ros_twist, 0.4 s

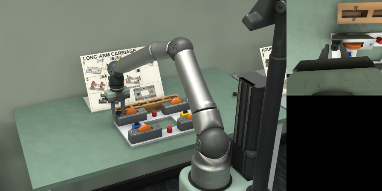R 204 -555 82, 1 0 -100, -100 -7 -1, 35. Base. Camera 704 950 959, -35 -82 -45, -92 40 -3

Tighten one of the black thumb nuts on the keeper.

twist: {linear: {x: -0.002, y: 0.000, z: 0.000}, angular: {x: 0.00, y: 0.00, z: 0.00}}
gripper: {position: 0.000}
cmd_vel: {linear: {x: 0.000, y: 0.000}, angular: {z: 0.000}}
